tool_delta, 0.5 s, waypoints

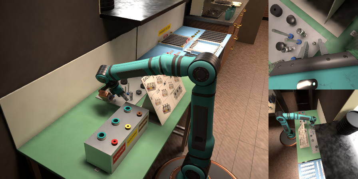R -33 797 1141, 52 83 21, 38 0 -92, 34. Base. Camera 1666, 2 54 84, 100 -3 0

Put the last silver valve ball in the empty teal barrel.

R477498536501501499500 B500500500
